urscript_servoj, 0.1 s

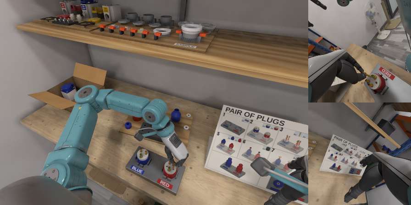R joints 116 21 -51 99 70 -113 66, 491 -75 342, 9 11 -99, 99 6 10, 96, tips 15 -12 123, 21 106 124, 4 106 125. L joints 118 62 -93 123 110 -59 -13, 421 161 133, 3 0 -100, -29 96 -1, 0, tips 16 -37 124, 17 -55 125, 7 -45 63. Torso joints 245. Base. Camera 202 -31 668, 42 64 -65, 84 -55 0
servoj([2.0266, 0.3683, -0.8955, 1.7352, 1.2277, -1.9724, 1.1553]) # right
rq_move(0) # right
set_thumb([0.015, -0.012, 0.123]) # right
set_index([0.021, 0.106, 0.124]) # right
set_middle([0.004, 0.106, 0.125]) # right
servoj([2.0593, 1.0894, -1.6199, 2.1520, 1.9276, -1.0328, -0.2356]) # left
rq_move(255) # left
set_thumb([0.016, -0.037, 0.124]) # left
set_index([0.017, -0.055, 0.125]) # left
set_middle([0.007, -0.045, 0.063]) # left
set_torso([0.245])
set_base([0.000, 0.000, 0.0000])

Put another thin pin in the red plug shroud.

servoj([2.0311, 1.0951, -1.6322, 2.1646, 1.8968, -1.0082, -0.2364]) # left
set_thumb([0.017, -0.045, 0.121]) # left
set_index([0.018, -0.045, 0.121]) # left
set_base([0.000, 0.000, 0.0004])
